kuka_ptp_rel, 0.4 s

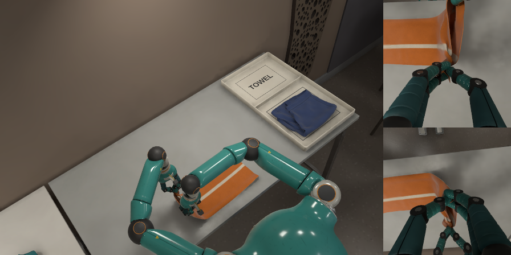R joints 127 15 -68 83 92 -97 6, 409 163 949, 11 1 -99, 0 100 1, 0, tips 0 0 143, 12 2 145, -12 4 147. L joints 111 60 -66 84 -73 101 143, 536 163 944, -18 -10 -98, -2 99 -10, 0, tips 0 7 145, 12 -1 147, -12 -1 147. Torso joints 385. Base. Camera -245 495 2367, 55 -32 -77, -57 -82 -7

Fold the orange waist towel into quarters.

R: PTP_REL {A1 -1.34, A2 7.39, A3 2.08, A4 8.58, A5 1.77, A6 -2.03, A7 1.37}
L: PTP_REL {A1 6.62, A2 -6.79, A3 -5.05, A4 -4.14, A5 1.04, A6 1.13, A7 3.64}
